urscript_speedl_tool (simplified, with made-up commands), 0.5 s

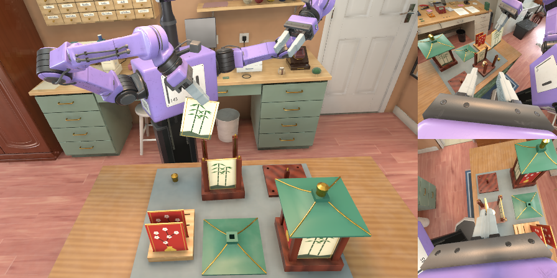R -40 363 662, 58 81 0, 2 -1 -100, 2. L 230 300 849, -63 55 -55, -65 0 76, 44. Base. Camera 733, -4 61 79, 100 7 0

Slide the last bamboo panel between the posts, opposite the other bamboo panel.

right: speedl(in_tool([0.006, -0.056, 0.074, 0.00, 0.33, 0.01]), a=5)
right: rq_move(255)
left: speedl(in_tool([0.000, 0.000, 0.000, 0.00, 0.00, 0.00]), a=5)
left: rq_move(136)
set_base([0.000, 0.000, 0.000])
